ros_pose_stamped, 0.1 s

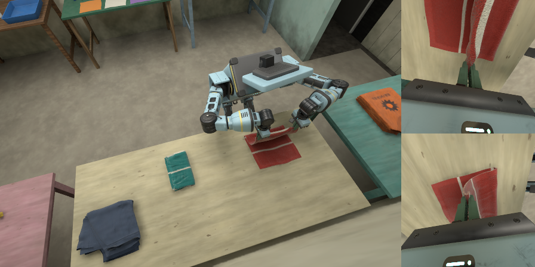R 473 -124 947, 4 1 -100, -100 1 -4, 4. L 476 123 949, 4 1 -100, -100 2 -4, 4. Base. Camera 936 -596 2000, -49 11 -86, 28 96 -4
right_pose: {position: {x: 0.4727, y: -0.1237, z: 0.9470}, orientation: {x: -0.702, y: 0.712, z: -0.011, w: 0.017}}
right_gripper: {position: 0.0042}
left_pose: {position: {x: 0.4762, y: 0.1234, z: 0.9492}, orientation: {x: -0.700, y: 0.713, z: -0.013, w: 0.018}}
left_gripper: {position: 0.0041}
base: {forward: 0.0000, left: 0.0000, turn_left: 0.000}

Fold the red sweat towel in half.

right_pose: {position: {x: 0.4738, y: -0.1241, z: 0.9460}, orientation: {x: -0.702, y: 0.712, z: -0.007, w: 0.015}}
right_gripper: {position: 0.0000}
left_pose: {position: {x: 0.4772, y: 0.1231, z: 0.9482}, orientation: {x: -0.700, y: 0.714, z: -0.009, w: 0.016}}
left_gripper: {position: 0.0000}
base: {forward: 0.0002, left: 0.0000, turn_left: 0.000}
